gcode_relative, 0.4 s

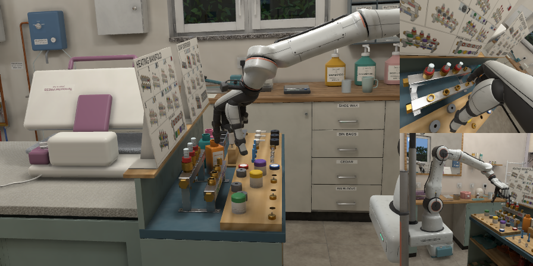R 613 -34 1041, 3 -2 -100, 63 -78 3, 88, tips 21 -9 176, 21 137 179, 8 62 106, -14 57 94, -31 55 85. Base. Camera 450 1349 1435, 17 -95 -25, -98 -17 -5

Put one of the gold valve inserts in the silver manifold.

G91 G1 X-15.4 Y5.7 Z-13.6 A0.0 B0.0 C0.5 S69.4
M100 (thumb) -0.2 3.5 0.2
M100 (index) 0.1 -13.0 -0.3
